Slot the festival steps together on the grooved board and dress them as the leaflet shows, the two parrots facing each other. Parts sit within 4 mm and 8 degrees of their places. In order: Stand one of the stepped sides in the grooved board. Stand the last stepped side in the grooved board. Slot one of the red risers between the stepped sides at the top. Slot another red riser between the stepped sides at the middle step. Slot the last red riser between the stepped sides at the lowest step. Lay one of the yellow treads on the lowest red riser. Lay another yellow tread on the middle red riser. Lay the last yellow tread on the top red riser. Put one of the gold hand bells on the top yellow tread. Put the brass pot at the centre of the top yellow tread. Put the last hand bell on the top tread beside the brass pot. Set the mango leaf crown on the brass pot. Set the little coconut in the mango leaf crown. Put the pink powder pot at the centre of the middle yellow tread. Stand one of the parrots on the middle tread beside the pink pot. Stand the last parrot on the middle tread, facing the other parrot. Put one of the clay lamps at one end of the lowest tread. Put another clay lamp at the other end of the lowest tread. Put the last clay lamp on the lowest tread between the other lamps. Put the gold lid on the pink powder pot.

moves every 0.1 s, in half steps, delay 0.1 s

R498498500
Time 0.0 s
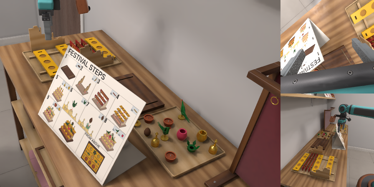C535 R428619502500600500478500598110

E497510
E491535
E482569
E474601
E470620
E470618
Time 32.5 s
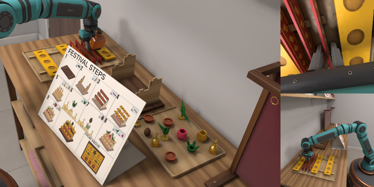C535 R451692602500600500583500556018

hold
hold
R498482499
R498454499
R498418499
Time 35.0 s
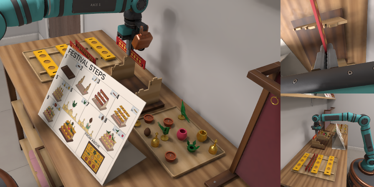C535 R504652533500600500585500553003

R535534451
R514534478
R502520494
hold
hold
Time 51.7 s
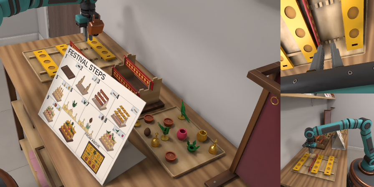C535 R448668592500600500583500555016

R493498507500498500500
hold
hold
hold
R477512494502500501496
R455532491
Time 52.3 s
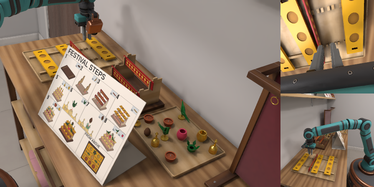C535 R447668594500600500583500556016

R442558490
R448574491
R466584494
R483584496
R495568497
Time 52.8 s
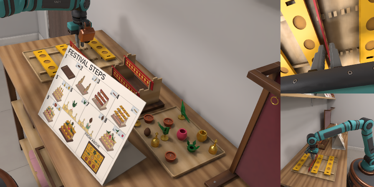C535 R438681593500600500583500556012

R499552497
R499526497
hold
hold
R498496499
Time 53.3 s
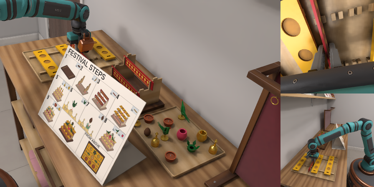C535 R437692593499600500583500556012

hold
hold
hold
R499496497501500498488
hold
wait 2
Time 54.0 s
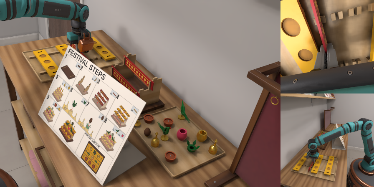C535 R437692593500600500583500556003

R498482499
R498458499
R501424496
R503394488
R516392465
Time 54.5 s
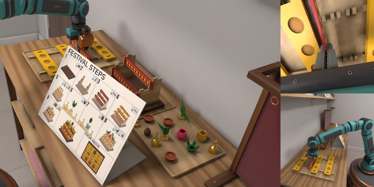C535 R437684592500600500583500556003

R534408436
R550440408
R560466393499502502500
R562484387
R564490384
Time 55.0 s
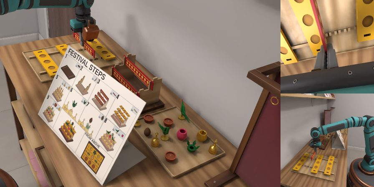C535 R448669574499600501583500555003

R563492383
R563490383499502497500
R565490384
R564490384
R564490384
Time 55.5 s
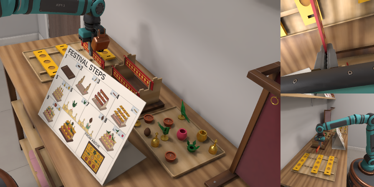C535 R461668552500600501584500555003

R564492384500502500500
R564492384
R564492382
R564492384
R564496384498502499500
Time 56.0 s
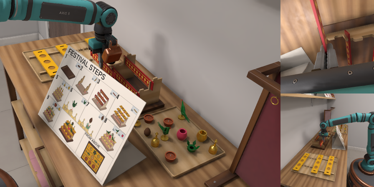C535 R476666524499600501584500554003

R558512395
R547540411
R532560438
R518560467
R507542485
